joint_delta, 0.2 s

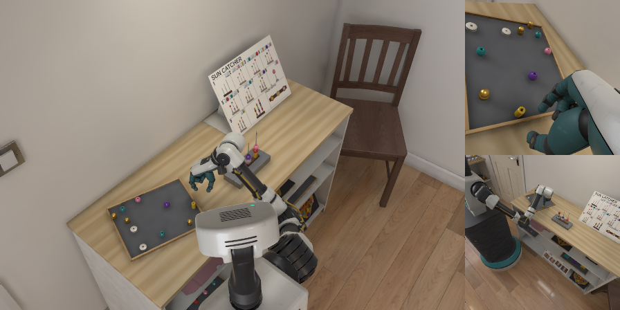R joints 35 38 107 65 -98 -12, 518 -311 899, -8 11 -99, 81 59 0, 17, tips 15 25 125, 15 69 126, 6 43 74, -10 40 66, -21 39 60. Torso joints 257. Base. Camera -227 303 2063, 48 -50 -72, -72 -70 0

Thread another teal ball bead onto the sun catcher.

R490390546393456523499t500500500i500499500m500500500r500500500l501500500 B500500500
